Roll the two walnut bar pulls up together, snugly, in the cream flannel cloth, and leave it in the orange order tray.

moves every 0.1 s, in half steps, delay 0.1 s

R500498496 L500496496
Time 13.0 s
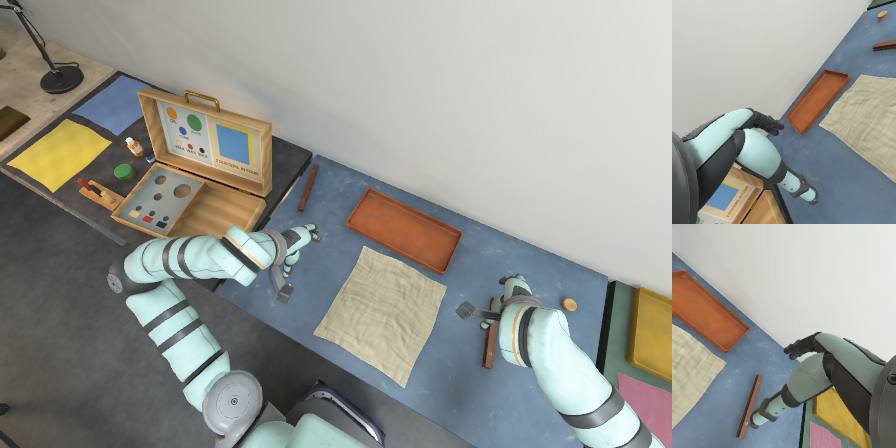C562 R575647288500600500558500581080t513490603i518589604m503590605e598618205 L481648312500600500442500419081t513510603i518411604m503410605e403641298

hold
R494502498500498504500
R482508501501496512500
R472516505499494520500e503510510
R460522506498494528500e503510510
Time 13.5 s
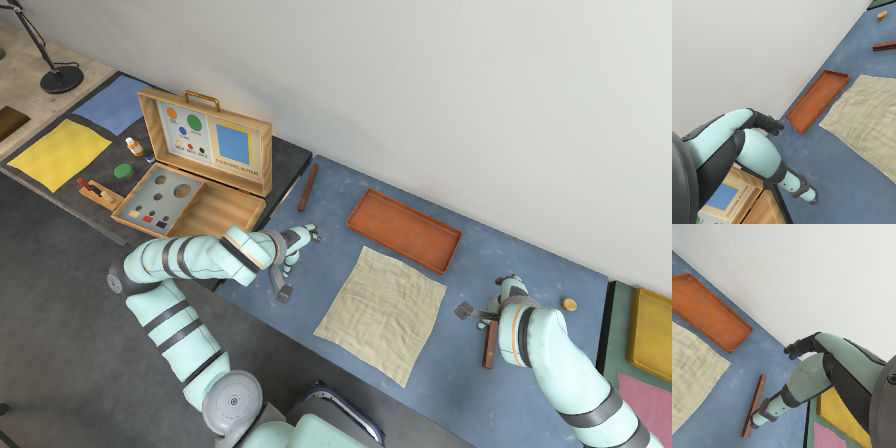C562 R572649288494600500556504583080t513490603i518589604m503590605e599619206 L481648312500600500442500419081t513510603i518411604m503410605e403641298

R446524507498492536500e505516514
R434524508498492546500e509522514
R422522506497494556500e509526518
R414516505496496566500e509528520
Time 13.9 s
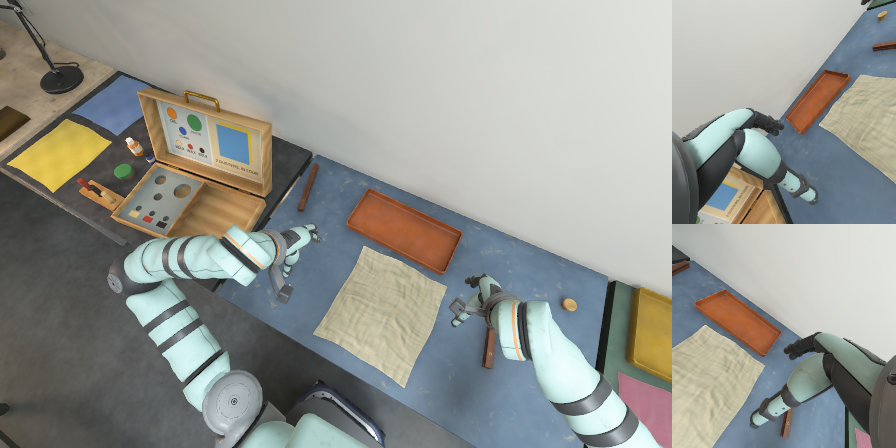C562 R558655291465593496548521585080t513490603i518589604m503590605e600623209 L481648312500600500442500419081t513510603i518411604m503410605e403641298

R408504505492500577500e513536519
R406488507489506585500e515542519
R410470511485512593500e513542519
R421454516481518601500e515548517
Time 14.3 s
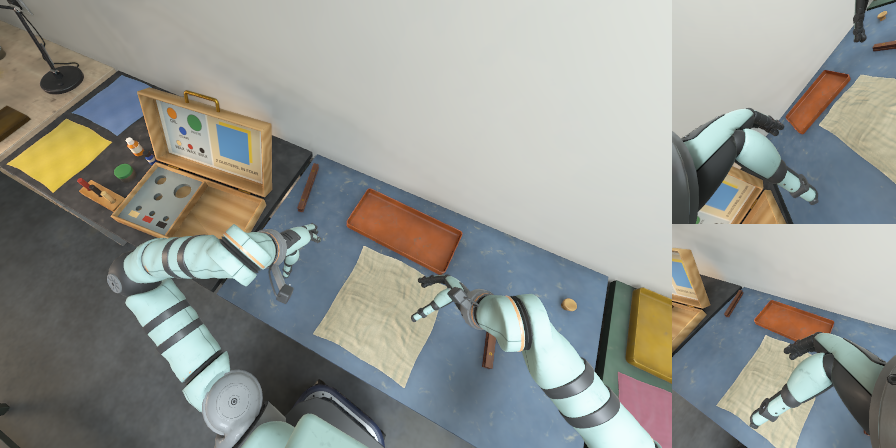C562 R536653293419558492528550582080t513490603i518589604m503590605e602630213 L481648312500600500442500419081t513510603i518411604m503410605e403640298

R441438525474526608500e515556519
R470430536464532610500e513556521
R501432550456538613500e513558517
R531444564448544615500e513562515
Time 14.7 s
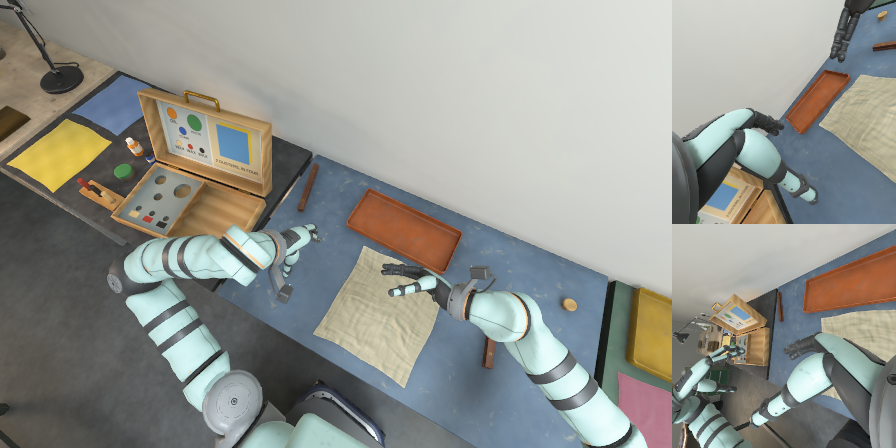C562 R525638300402481509491576564080t513490603i518589604m503590605e605641217 L481648312500600500442500419081t513510603i518411604m503410605e403641298

R560464575440548615500e511562513
R584498582432550614500e509566514
R590528579428548608500e505560514
R562536571427542598500
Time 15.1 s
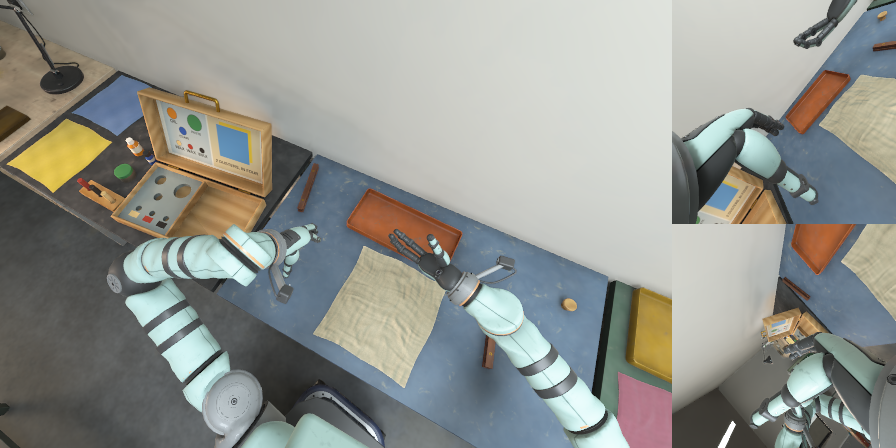C562 R538631317446434553448575541080t513490603i518589604m503590605e606650218 L481648312500600500442500419081t513510603i518411604m503410605e403641298

R525540561427534588500
R498554546424528580500e470522542
R494572530420526574500e472520536
R499586514419526566500e476516529
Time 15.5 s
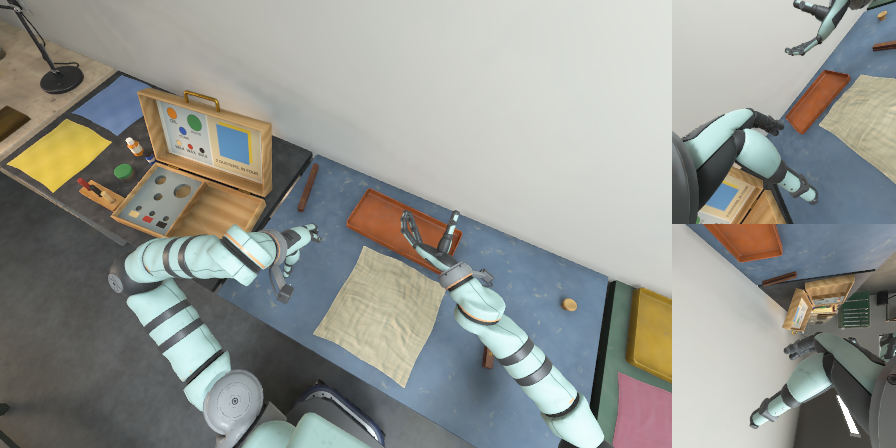C562 R547645333510469594412541523080t513490603i518589604m503590605e601658227 L481648312500600500442500419081t513510603i518411604m503410605e403641298

R508594500421526558500e481514523
R515594487423526552500e487512515
R513586477426524548500e489510513
R504574468432520542500e491512511
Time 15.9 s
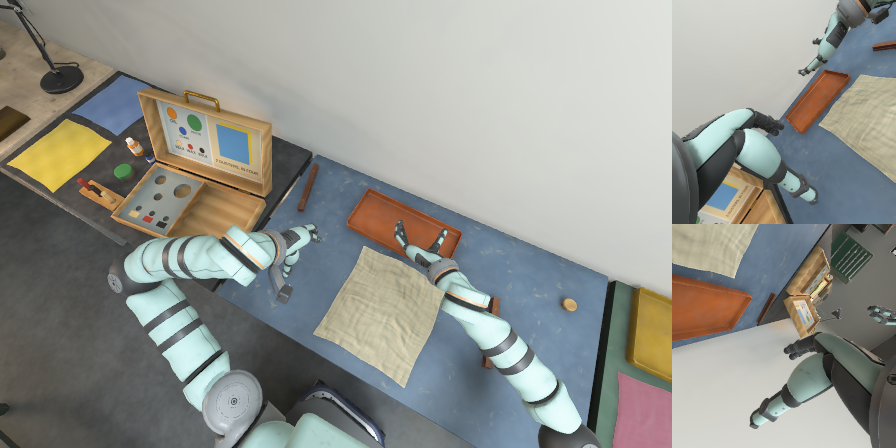C562 R550665334528527592405517524080t513490603i518589604m503590605e599661229 L481648312500600500442500419081t513510603i518411604m503410605e403641298

R496564462438516533500e491512511
R492550460447512529500e491510511
R490536462455508524500e492510506
R490524466465504518500e492508506
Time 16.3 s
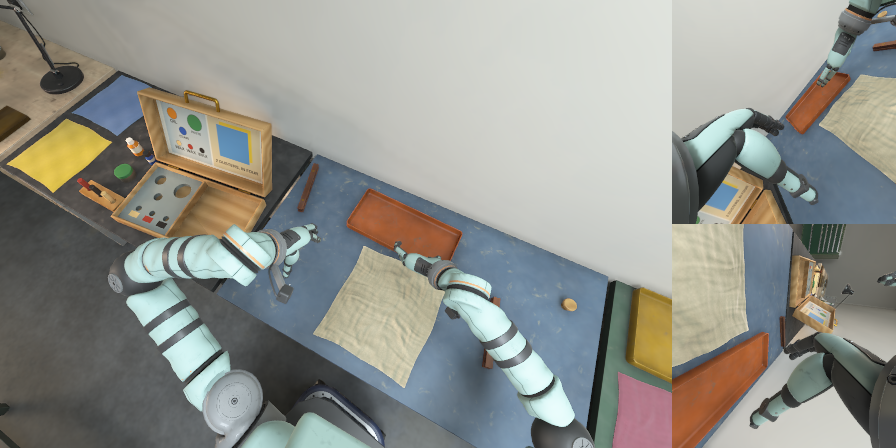C562 R549682326525572564405504532080t513490603i518589604m503590605e598663231 L481648312500600500442500419081t513510603i518411604m503410605e403641298

R493516472475502513500e494506506
R495510480482502509500e496506504
R497504490490502505500
R500498496
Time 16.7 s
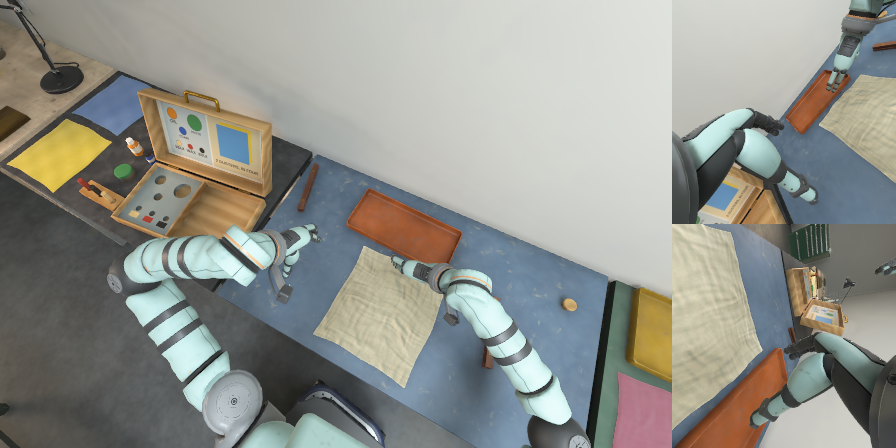C562 R547687320517587546406500534080t513490603i518589604m503590605e597665232 L481648312500600500442500419081t513510603i518411604m503410605e403641298

hold
hold
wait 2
R502494494
hold
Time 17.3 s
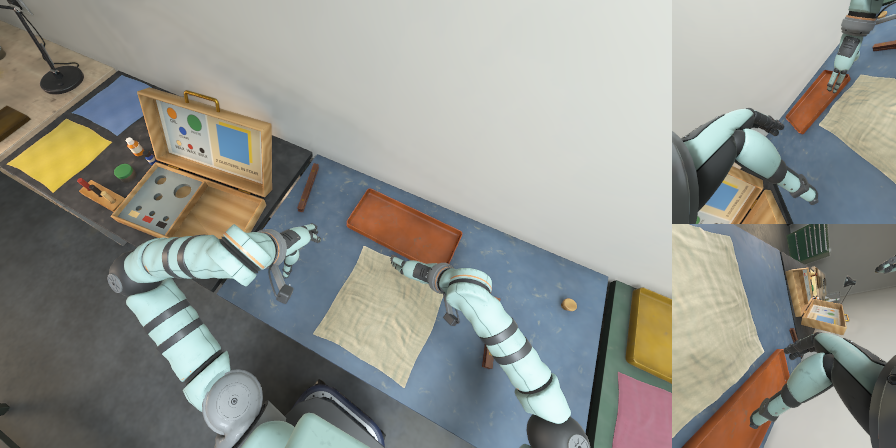C562 R547687319517587546406500535080t513490603i518589604m503590605e597664232 L481648312500600500442500419081t513510603i518411604m503410605e403641298

hold
R500496496
B500503501
B501511502
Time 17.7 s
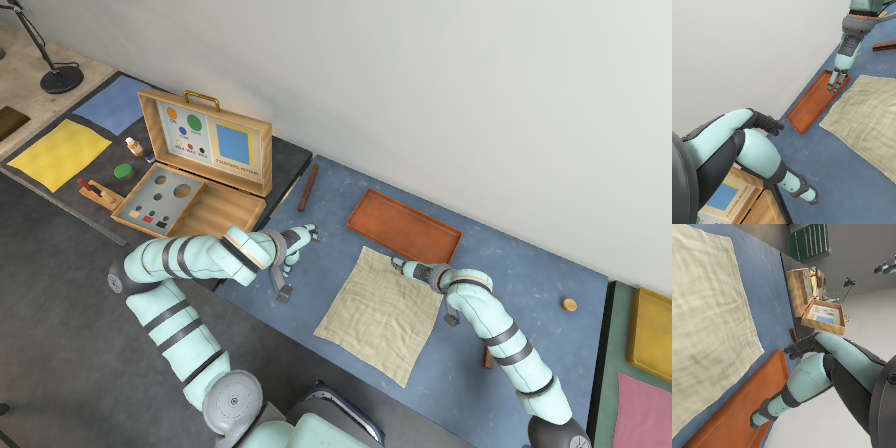C562 R547687319517587546406500535080t513490603i518589604m503590605e597664232 L481648312500600500442500419081t513510603i518411604m503410605e403641298

B501521503
L492500504 B501532505
B502541507
B502549509
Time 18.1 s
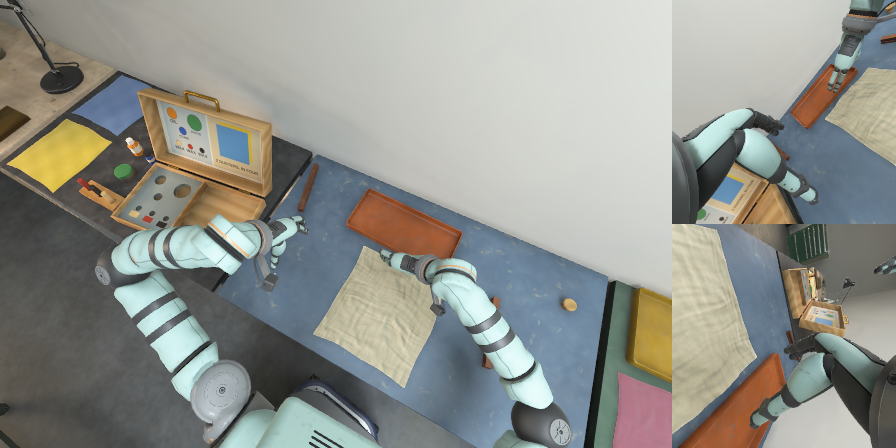C562 R535687328516587546406500533080t513490603i518589604m503590605e586664242 L469648319500600500443500418081t513510603i518411604m503410605e391641305

B502556510
B503561511
B503564511
B502565512
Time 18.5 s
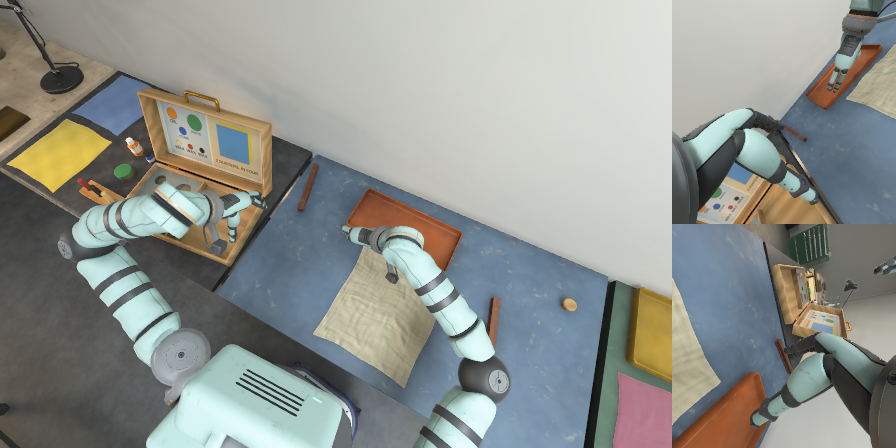C562 R513687344515587546405500530080t513490603i518589604m503590605e569664256 L447648333500600500446500416081t513510603i518411604m503410605e373641315

B502565512
B503563511
B503560510
B502554510
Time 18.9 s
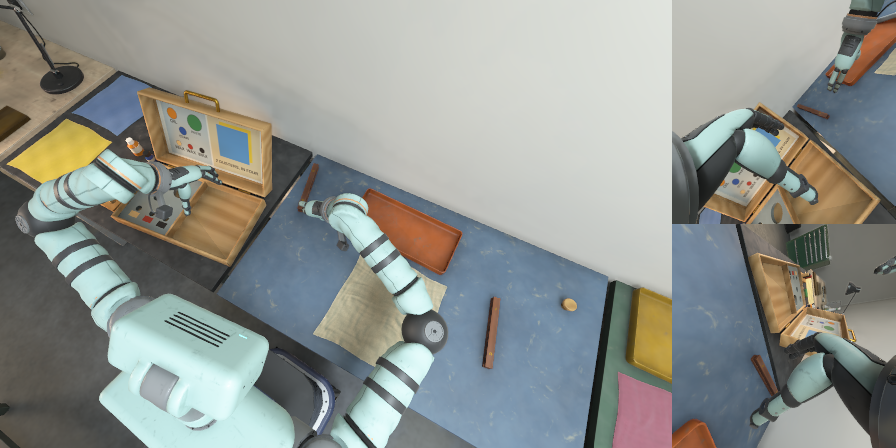C562 R481687364513587547404501527080t513490603i518589604m503590605e538664281 L416648351500600500449500414081t513510603i518411604m503410605e340641331

B502546508
B502538507
B501528505
B501518503
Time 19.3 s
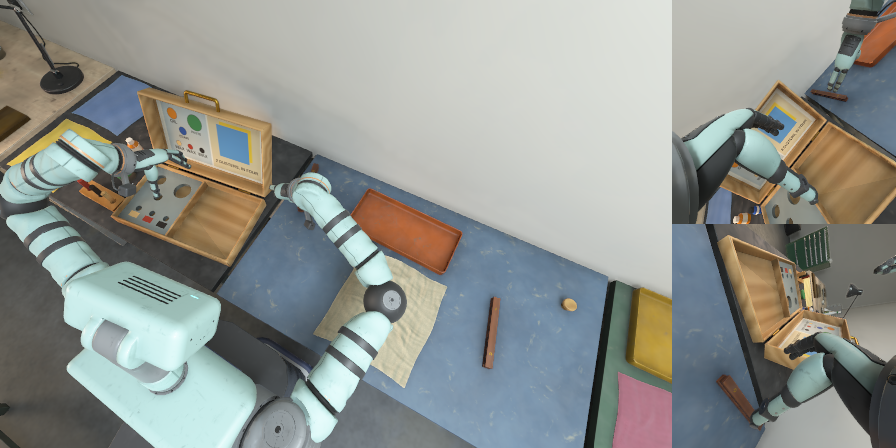C562 R463687375513587547403501525080t513490603i518589604m503590605e523664292 L398648361500600500451500413081t513510603i518411604m503410605e323641339

B501508501
hold
hold
hold
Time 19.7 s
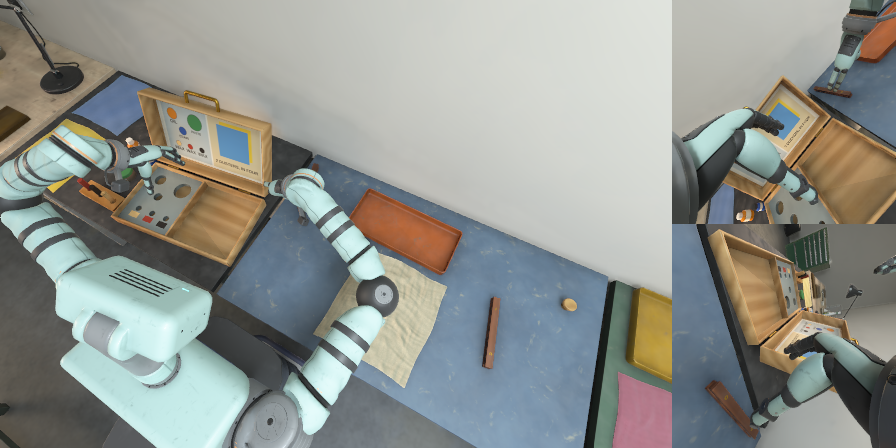C562 R462687376512587547403500524080t513490603i518589604m503590605e521664294 L397648361500600500451500413081t513510603i518411604m503410605e321641340

hold
hold
hold
hold
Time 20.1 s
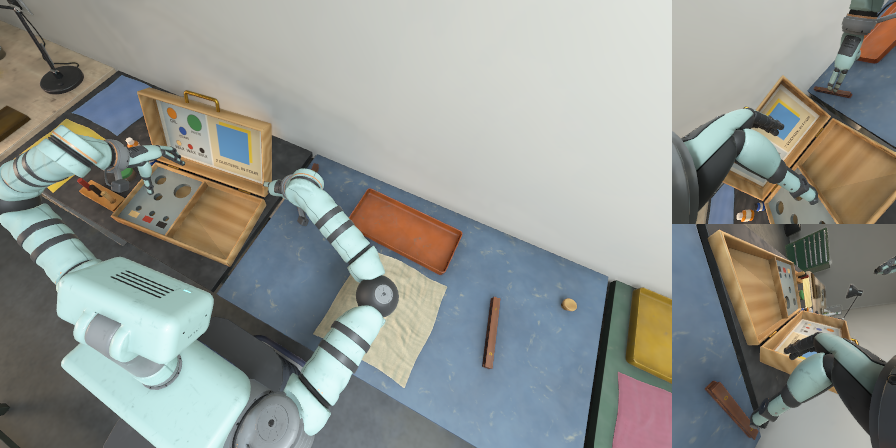C562 R462687376512587547403500524080t513490603i518589604m503590605e521664294 L397648362500600500451500413081t513510603i518411604m503410605e321641340

hold
R506504508t500505501i500495501m500495500
R511514521t500510501i500490501m500489500
R518528539t500511501i500488501m500488500
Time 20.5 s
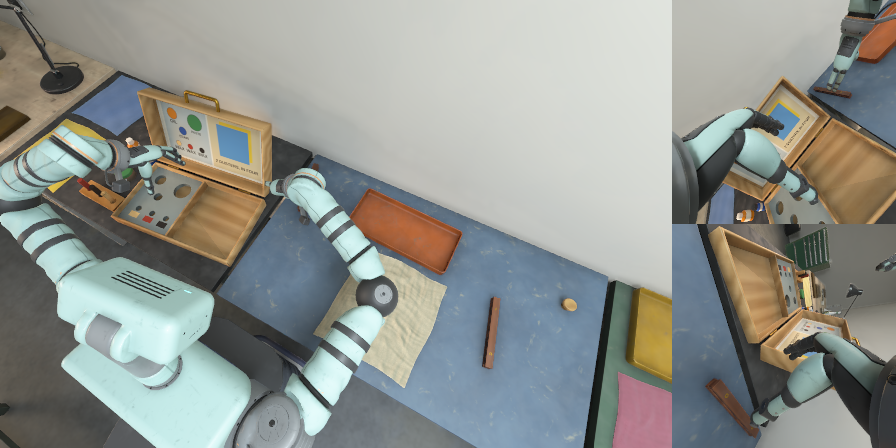C562 R463689378512587547403500524078t513494604i518584605m503585605e520665295 L397648361500600500451500413081t513510603i518411604m503410605e321641340

R525540557t500512500i500489500m500488500
R531548564500500500500t500505500i500498500m500499500
R531552562t500517500i500490500m500495500
R525552547500500500500t500502500i500498500
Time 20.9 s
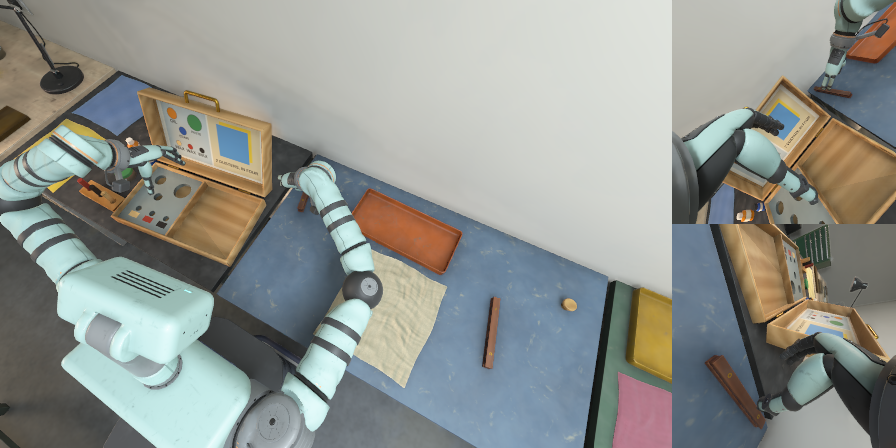C562 R469699392512588546403500524057t513506605i518575606m503577605e510671301 L397648362500600500451500413081t513510603i518411604m503410605e321641340

R516548529t500512500i500493500m500494500
R509536514502500500500t500495500i500502500m500498500
R504522502
R500510498m500501500
